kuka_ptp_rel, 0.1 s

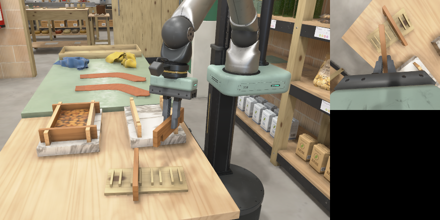R joints 38 46 -6 77 7 48 -9, 532 -437 135, 13 -9 -99, -61 -79 0, 11. Torso joints 495. Camera 1165 -585 443, -90 19 -39, 20 98 1

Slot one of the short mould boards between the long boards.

PTP_REL {A1 -0.65, A2 -1.72, A3 -1.94, A4 2.95, A5 0.76, A6 -1.12, A7 4.50}
GRIP(0.0)
